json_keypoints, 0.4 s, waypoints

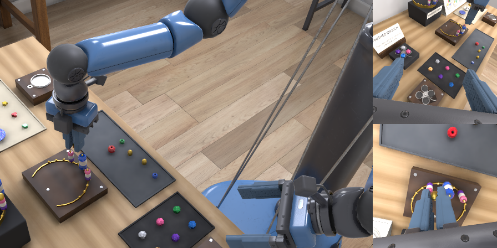R 639 -189 91, 0 0 -100, -60 80 1, 11. L 493 190 222, 57 -63 -53, -74 -67 0, 94. Base. Camera 858 444 861, -44 -54 -72, -84 53 12
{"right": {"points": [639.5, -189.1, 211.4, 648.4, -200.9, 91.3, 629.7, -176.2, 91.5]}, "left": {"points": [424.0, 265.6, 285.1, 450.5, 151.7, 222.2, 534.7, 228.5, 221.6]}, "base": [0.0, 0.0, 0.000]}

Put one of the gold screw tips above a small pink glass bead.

{"right": {"points": [648.4, -194.9, 202.2, 656.3, -202.0, 82.2, 641.1, -187.3, 82.2]}, "left": {"points": [423.4, 265.8, 285.3, 449.8, 151.8, 222.4, 534.1, 228.6, 221.9]}, "base": [-0.1, 0.0, 0.000]}
